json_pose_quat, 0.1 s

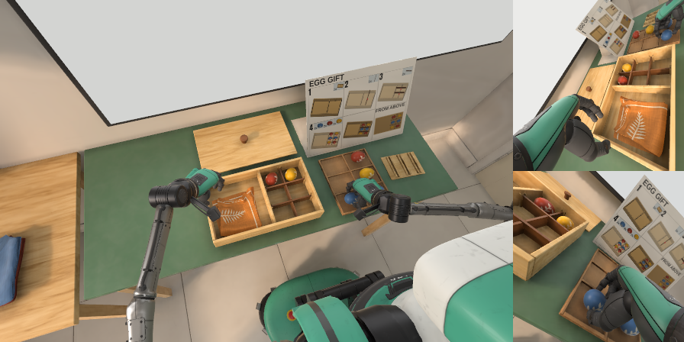R 394 -126 34, 6 1 -100, 100 1 6, 23, tips 15 20 124, 15 73 125, 6 44 74, -10 41 66, -22 39 60. L 481 338 172, 0 0 -100, -72 70 1, 42, tips 15 -18 124, 24 -75 125, 7 -75 125, -10 -40 66, -21 -39 60. Base. Camera 157 303 909, 44 -14 -89, -28 -96 1
{"right": {"position": [0.394, -0.126, 0.034], "rotation": [0.017, 0.704, 0.710, 0.023], "gripper": 0.023, "thumb": [0.015, 0.020, 0.124], "index": [0.015, 0.073, 0.125], "middle": [0.006, 0.044, 0.074], "ring": [-0.010, 0.041, 0.066], "little": [-0.022, 0.039, 0.060]}, "left": {"position": [0.481, 0.338, 0.172], "rotation": [0.000, 0.390, -0.921, -0.003], "gripper": 0.042, "thumb": [0.015, -0.018, 0.124], "index": [0.024, -0.075, 0.125], "middle": [0.007, -0.075, 0.125], "ring": [-0.010, -0.040, 0.066], "little": [-0.021, -0.039, 0.060]}, "base": [0.000, 0.000, 0.000]}

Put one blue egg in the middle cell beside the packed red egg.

{"right": {"position": [0.393, -0.127, 0.034], "gripper": 0.008, "thumb": [0.015, 0.025, 0.124], "index": [0.016, 0.068, 0.125], "ring": [-0.010, 0.041, 0.065], "little": [-0.021, 0.039, 0.059]}}
